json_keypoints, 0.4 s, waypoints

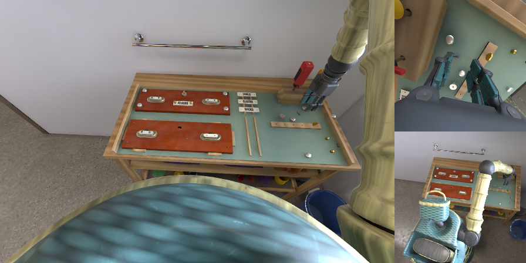R 801 -376 98, 0 0 -100, -95 -32 0, 40. Base. Camera 120 17 701, 55 13 -82, 22 -97 0
{"arm": {"points": [801.0, -375.2, 218.3, 829.6, -365.9, 98.3, 772.8, -385.4, 98.3]}, "base": [0.0, 0.0, 0.000]}

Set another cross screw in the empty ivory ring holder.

{"arm": {"points": [794.6, -378.7, 218.6, 823.8, -387.8, 98.8, 765.8, -372.0, 98.5]}}
